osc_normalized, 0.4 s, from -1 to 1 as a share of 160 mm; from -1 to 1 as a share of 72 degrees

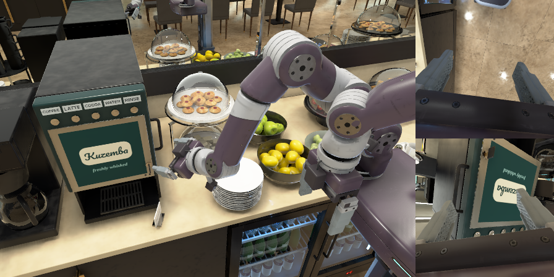R 540 -393 1278, 46 -79 -41, 73 60 -33, 94. L 283 -52 1351, 0 0 -100, 0 100 0, 94. Camera 610 255 1817, -22 -77 -60, -96 29 -1

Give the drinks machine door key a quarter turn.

[0.285, -0.111, -0.067, -0.188, -0.169, -0.250, -1.00, -0.003, 0.001, 0.000, 0.000, 0.000, 0.000, -1.00]
